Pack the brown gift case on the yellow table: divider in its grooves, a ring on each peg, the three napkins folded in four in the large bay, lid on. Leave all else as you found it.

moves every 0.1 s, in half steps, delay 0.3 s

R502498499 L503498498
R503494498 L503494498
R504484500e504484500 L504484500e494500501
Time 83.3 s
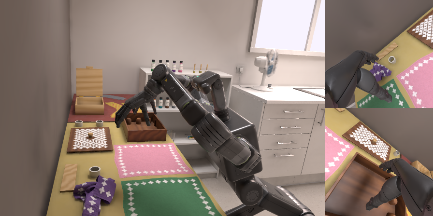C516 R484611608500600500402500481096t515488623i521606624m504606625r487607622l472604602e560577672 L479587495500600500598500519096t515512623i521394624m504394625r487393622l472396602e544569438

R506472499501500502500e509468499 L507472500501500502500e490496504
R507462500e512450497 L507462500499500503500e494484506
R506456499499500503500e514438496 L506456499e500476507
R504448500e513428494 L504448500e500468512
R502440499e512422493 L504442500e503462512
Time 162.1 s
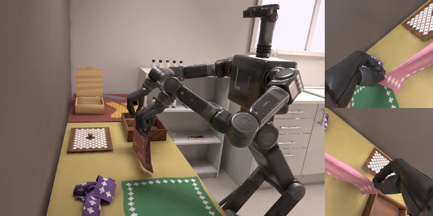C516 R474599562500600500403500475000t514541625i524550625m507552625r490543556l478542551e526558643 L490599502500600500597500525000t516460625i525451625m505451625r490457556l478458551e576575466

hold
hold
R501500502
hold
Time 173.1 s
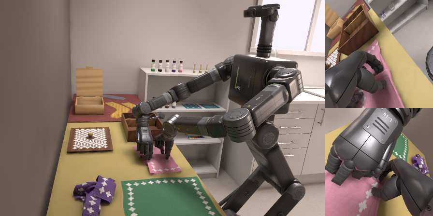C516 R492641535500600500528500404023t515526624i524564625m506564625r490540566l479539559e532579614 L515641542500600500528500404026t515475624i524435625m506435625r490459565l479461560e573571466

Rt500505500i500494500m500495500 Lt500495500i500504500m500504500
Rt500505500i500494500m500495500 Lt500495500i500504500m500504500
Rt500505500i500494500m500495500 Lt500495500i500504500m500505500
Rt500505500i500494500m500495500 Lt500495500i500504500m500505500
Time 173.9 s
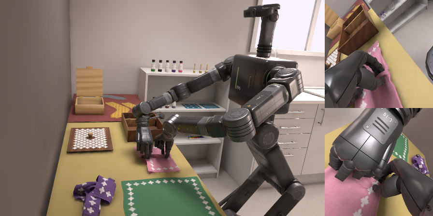C516 R492641535500600500528500404004t515533625i524551626m506553626r490540566l479539559e532579614 L515641541500600499528500404009t515468625i524444625m506445626r490459565l479461560e573571466

Rt500514496i498495498m499495497r500500499l500500499 Li500506499m500501499
R502506503t501521494i497492497m499492496r500500497l501500497 Lt501496499m500501499
Rt501524492i497491496m499490495 Lt501489498i499503499m499504498l500500499
Rt501524492r500500497l501501497 Lt502483496i498505498m499508497r500500497l500500497
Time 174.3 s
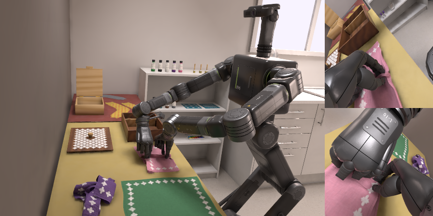C516 R492641535500600500528500404001t516534625i524549625m506551625r490540566l479539559e532579614 L515641542499600500528500404006t514469625i524449626m507448626r490459565l479461560e573571467

Rr500500497l501501497 Lt503479494i497507497m499510496
Rr500500497 Lt503481494r500500497l501500497
Rr500500497l500500498 Lt504482494i498507497m499509496r500500497l501499497
Rr500501497l500500498
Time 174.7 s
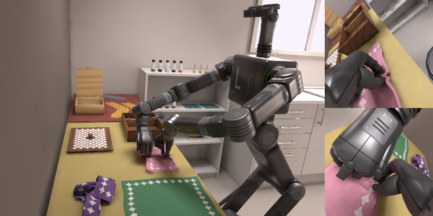C516 R492641535500600500528500404000t516535626i526549625m507550625r490540562l479540555e532579614 L515641542499600500528500404000t513464624i523451625m506449625r490459563l479461557e573571467

R502488503l500500498 L504488500r500500497l500500498e497488495
R502456503r500501498l500501498 L504454500l500500498e494470487
R501418502 L503418501r500499497l500500498e495454480
R501392502m499492496r499501499l500501499 L504392502l500499498e495446477
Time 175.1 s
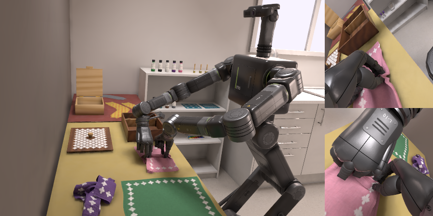C516 R493640535500600500528500404000t517535626i526549625m507550625r490541558l479540553e532579615 L515641542500600500528500404000t512464624i523452625m505450625r490459560l479460554e573570466

R501382502r499501499l500501499 L505384501e495444480
R501380502 L505382501r499499499l500499499e494442483
R500380500r500501499 L503382501l500499499e493444488
R500382500 L503386501r500499499e494444490
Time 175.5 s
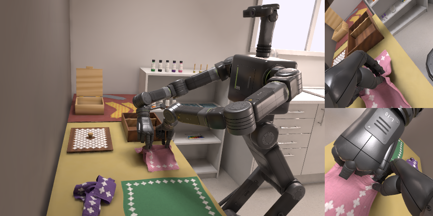C516 R493623535500600500528500404000t517536626i526549625m507550625r490542557l478541551e528573619 L515623542499600500528500404000t513463624i523452625m505450625r490459557l479459552e572561462

R504390491 L505396490r500499499
R509410473500502500500r500501500 L512418467502502499500
R517442452500504500500 L520448445502504499500
R523470434500504500500 L525474430
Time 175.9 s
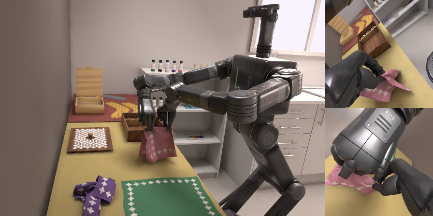C516 R493601534500600500528500404000t517536626i526550625m507550625r490542556l478542551e524563621 L515601541499600499528500404000t513463624i523452625m505450625r490458556l478459551e571550459

R520488441500504500500 L523492441500504500500
L513500468
R501498495
R499498505
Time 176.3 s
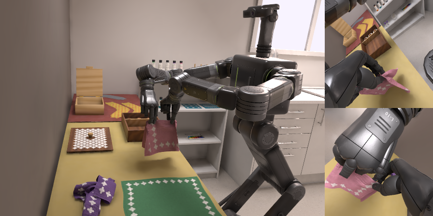C516 R497594523500600500526500403000t517536626i526550625m507550625r490543556l478542551e524559612 L519594529499600500526500403000t513463624i523452625m505450625r490457556l478458551e578548452

hold
hold
hold
hold
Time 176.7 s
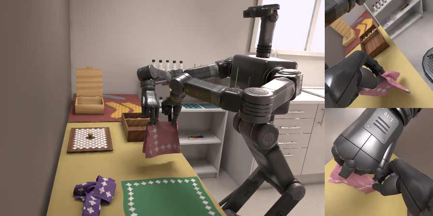C516 R497594522500600500525500403000t517536626i526550625m507550625r490543556l478542551e524559611 L519594529500600500525500403000t513463624i523452625m505450625r490457556l478458551e579548451

B500495500
B500483500
B500469500
B500456500
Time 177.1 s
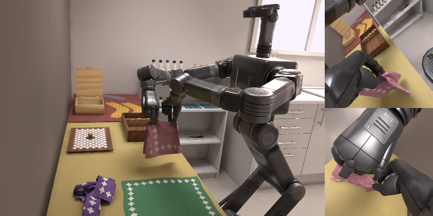C516 R497594522500600500525500403000t517536626i526550625m507550625r490543556l478542551e524559612 L520594528500600500525501403000t513463624i523452625m505450625r490457556l478458551e579548452

B500446500
B500439500
B500438500
B500439500
